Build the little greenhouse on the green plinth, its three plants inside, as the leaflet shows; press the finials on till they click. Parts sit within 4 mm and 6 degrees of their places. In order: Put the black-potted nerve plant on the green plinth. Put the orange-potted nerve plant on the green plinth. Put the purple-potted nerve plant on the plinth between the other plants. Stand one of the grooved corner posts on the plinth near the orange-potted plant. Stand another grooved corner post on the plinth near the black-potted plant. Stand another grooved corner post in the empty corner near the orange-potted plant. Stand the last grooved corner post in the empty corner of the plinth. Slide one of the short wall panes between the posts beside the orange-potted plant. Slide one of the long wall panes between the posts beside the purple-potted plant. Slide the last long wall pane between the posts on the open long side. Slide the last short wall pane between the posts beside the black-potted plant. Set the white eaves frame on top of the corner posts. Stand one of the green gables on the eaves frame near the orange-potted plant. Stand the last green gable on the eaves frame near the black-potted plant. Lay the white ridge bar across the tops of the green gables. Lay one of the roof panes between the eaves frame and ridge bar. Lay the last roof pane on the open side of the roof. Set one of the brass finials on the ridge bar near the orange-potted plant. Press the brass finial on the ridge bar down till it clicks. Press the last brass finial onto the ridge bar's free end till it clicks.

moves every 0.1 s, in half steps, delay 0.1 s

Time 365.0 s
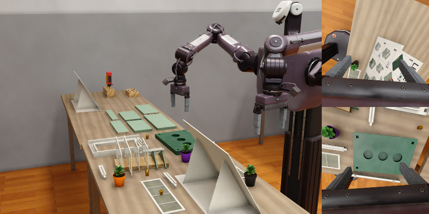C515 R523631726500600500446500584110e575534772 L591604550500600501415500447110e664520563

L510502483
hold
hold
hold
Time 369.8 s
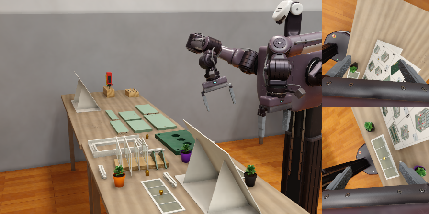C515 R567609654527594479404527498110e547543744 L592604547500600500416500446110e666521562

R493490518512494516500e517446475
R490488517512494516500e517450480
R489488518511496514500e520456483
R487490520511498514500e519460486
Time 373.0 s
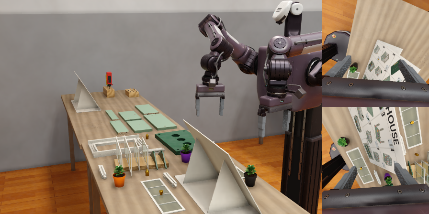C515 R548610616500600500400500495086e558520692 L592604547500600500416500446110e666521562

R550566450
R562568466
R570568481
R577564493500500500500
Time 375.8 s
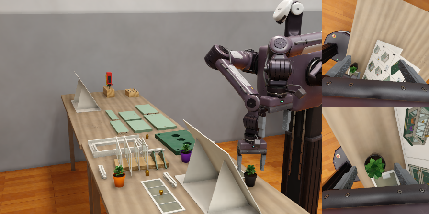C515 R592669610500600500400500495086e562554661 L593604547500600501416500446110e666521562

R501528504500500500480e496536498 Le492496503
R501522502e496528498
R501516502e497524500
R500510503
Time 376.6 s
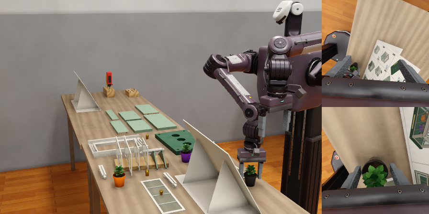C515 R592677610500600500400500495059e560563661 L593604547500600500416500446110e666520562

hold
hold
R500496503
R500486503
R501476504
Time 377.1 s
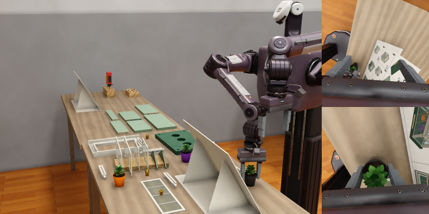C515 R592676610500600500400500495054e560563661 L593604547500600501416500446110e666520562

R495474514
R489476526500502500500
R479476543500506500500
R469474563500512500500
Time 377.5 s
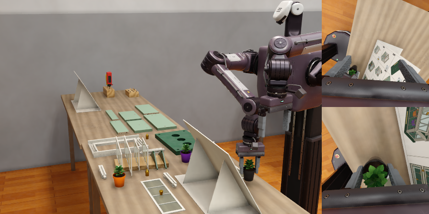C515 R589670615500600500400500497054e556559667 L593604547500600501416500446110e666520562

R462470580500516500500e454470566
R457466589500518500500e455464578
R454464593501518502500e457468586
R456466592501518502500e462472593
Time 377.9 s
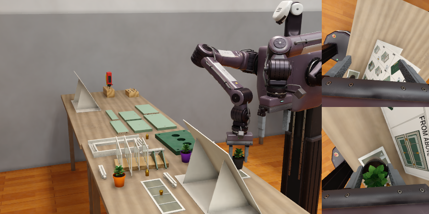C515 R580663634500600500401500510054e545552684 L592604547500600501416500446110e666520562

R461472586500516500500e471476591
R464478576500514500500e481482581
R470484564503510500500e487486567
R475490551e492492553
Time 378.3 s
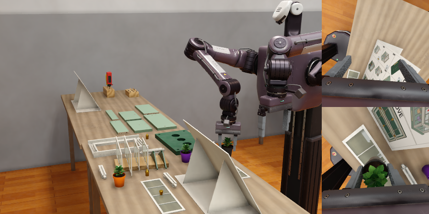C515 R573658649500600500402500520054e541548699 L592604547500600501416500446110e666520562

R483496537500502500500e497496537
R489498523e498498524
R497500512
hold
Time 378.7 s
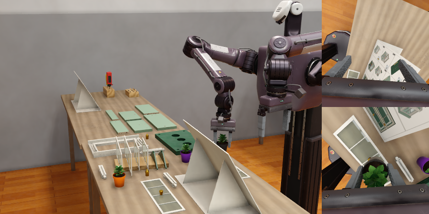C515 R569658656500600500402500522054e540546709 L592604547500600500416500446110e666520562

hold
hold
hold
hold
B503499494
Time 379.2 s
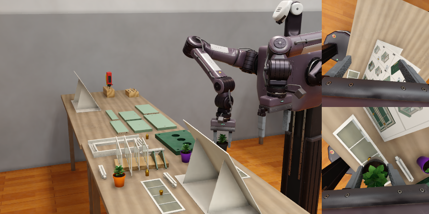C515 R569658656500600500402500522054e540546709 L592604547500600501416500446110e666520562

B508496484
R497500502 B513493473
L494500505499498498500 B518490463
B523488453
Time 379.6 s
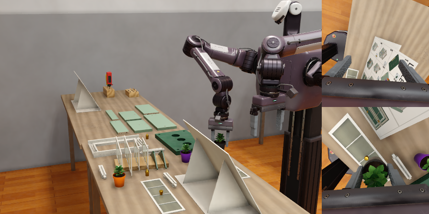C515 R565658659499600500403499526054e538546714 L584604549499600501413500450110e657520562

B527486445
B531484438
B533482432
B535480428
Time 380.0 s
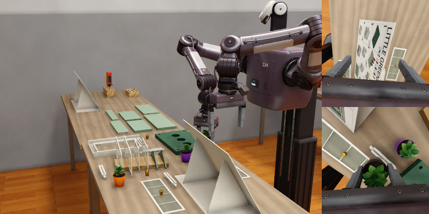C515 R549658674500600500409500542054e532546733 L549604563500600500407500464110e624520563

B536479425
B536479424
B536480424
B535481426
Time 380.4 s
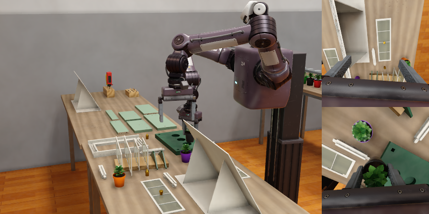C515 R533658699500600500421500562054e530546760 L507604591500600500401500487110e580520573

B533481430
B531483436
B528485442
B524487450
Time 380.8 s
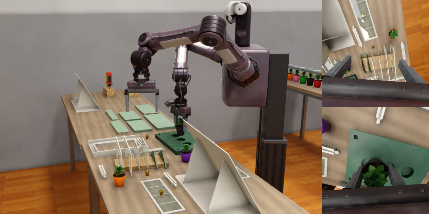C515 R523658725500600500437500577054e534546785 L475604625500600500400500509110e542520592

B520489459
B515492469
B510495479
B505498490
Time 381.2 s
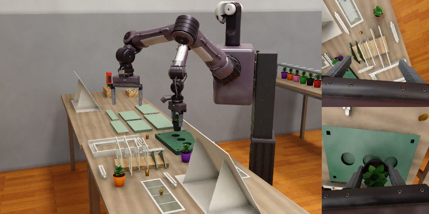C515 R521658743500600500448500585054e540546802 L458604651500600500403500523110e520520609

hold
hold
R501498514500506500500e513516520 B500500500
R498500534500510500500e525524534
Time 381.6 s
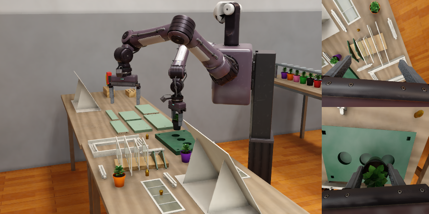C515 R521658744500600500449500586054e540546802 L458604652500600500403500523110e519520609

R496510548500516500500e531530542
R497520550500518500500e530540537
R501524534500514500500e519534523
R502526516500510500500
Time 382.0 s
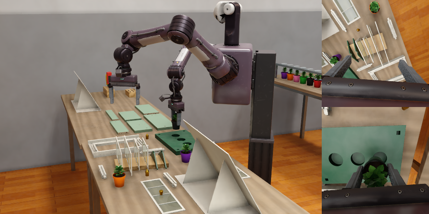C515 R520660753500600500459500591054e546553811 L457604653500600500403500524110e519520610

R502522503
R503518500
R501510502
R500502500
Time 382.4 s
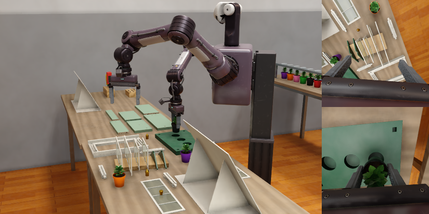C515 R520666755500600500463500593054e547557812 L457604652500600500403500524110e519520610

hold
hold
R503506500
R501514502
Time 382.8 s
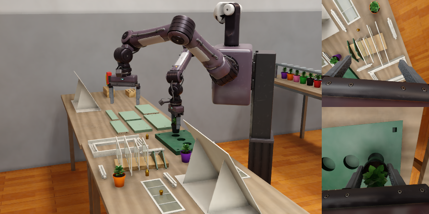C515 R519666755500600500463500593054e547557812 L457604652500600500403500524110e519520610

R501520502
R503522500e500524503
R503520500e500530503
R503518500e498522501
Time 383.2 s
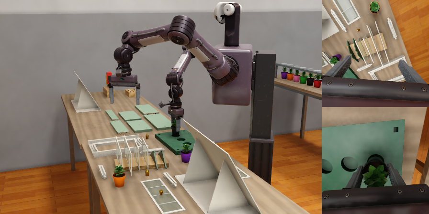C515 R519671755500600500463500593054e546563812 L457604652500600500403500524110e519521610

R500514500500500503500e496514498
R502512499
R503508500
R503506500
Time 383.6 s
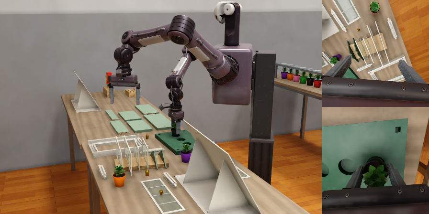C515 R519674755499600500463500593054e546565812 L457604652500600500403500524110e519520610

R503504500
hold
hold
R503500500500500500520
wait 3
